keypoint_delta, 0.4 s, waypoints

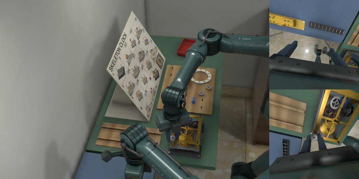R 70 1065 882, 0 100 0, 96 0 27, 22. L -51 967 634, 0 100 0, 22 0 97, 110. Base. Camera 1139, -4 68 73, 100 7 0

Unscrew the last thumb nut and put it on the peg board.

R500500501535500493466500508 L500500500 B500500500
